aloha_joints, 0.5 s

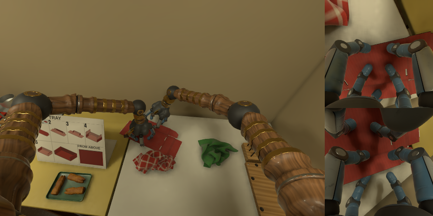R joints 9 71 -101 53 109 -56 21, 765 123 47, -11 46 -88, 97 23 0, 62, tips 0 -41 179, 41 0 179, 0 40 179, -44 0 180. L joints 38 79 -117 95 76 -65 -19, 647 175 21, -2 1 -100, -16 99 1, 56, tips 0 38 179, 38 0 179, -1 -38 179, -38 -2 179. Torso joints 481. Base. Camera 115 7 867, 69 5 -72, 8 -100 0
[0.665, 1.374, -2.045, 1.651, 1.327, -1.141, -0.325, 0.29, 0.000, 0.038, 0.179, 0.038, 0.000, 0.179, -0.001, -0.038, 0.179, -0.038, -0.002, 0.179, 0.150, 1.241, -1.771, 0.917, 1.908, -0.979, 0.364, 0.32, 0.000, -0.041, 0.179, 0.041, 0.000, 0.179, 0.000, 0.040, 0.179, -0.044, 0.000, 0.180, 0.481, 0.000, 0.000, 0.000]

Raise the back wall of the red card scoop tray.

[0.637, 1.357, -2.060, 1.607, 1.340, -1.157, -0.337, 0.34, 0.000, 0.038, 0.179, 0.038, 0.000, 0.178, -0.003, -0.047, 0.183, -0.048, -0.006, 0.183, 0.234, 1.198, -1.698, 0.984, 1.959, -0.986, 0.288, 0.32, 0.000, -0.041, 0.179, 0.041, 0.000, 0.179, 0.000, 0.041, 0.179, -0.036, -0.003, 0.177, 0.480, 0.000, 0.000, 0.000]
